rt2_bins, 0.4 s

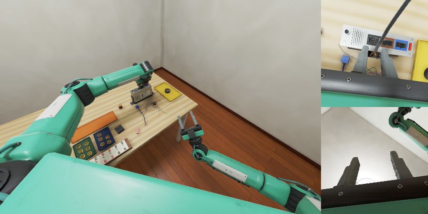R 503 -41 218, 64 51 57, -25 84 -48, 60. L 771 308 171, 31 39 -87, 78 -63 0, 24. Camera 133 17 684, 65 14 -75, 21 -98 0

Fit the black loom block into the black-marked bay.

0 128 128 128 128 128 128 117 133 135 126 128 128 128 255
